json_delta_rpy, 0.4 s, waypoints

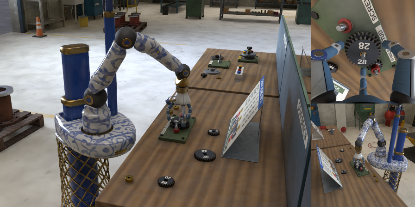R 268 362 918, 1 -1 -100, -92 40 -1, 99, tips 0 -59 147, 51 29 147, -48 29 146. Base. Camera 1531 -663 1648, -77 53 -37, 56 83 1

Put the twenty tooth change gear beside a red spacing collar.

{"arm": {"position": {"x": 25.8, "y": -26.0, "z": 58.5}, "rotation": {"roll": 5.0, "pitch": -2.6, "yaw": -3.7}, "grip": 0.60, "thumb": {"thumb_x": 0.0, "thumb_y": 7.1, "thumb_z": 0.0}, "index": {"index_x": -7.6, "index_y": -3.7, "index_z": 0.0}, "middle": {"middle_x": 5.3, "middle_y": -3.5, "middle_z": 0.0}}, "base": {"forward": 0.1, "left": 0.0, "turn_left": 0.0}}
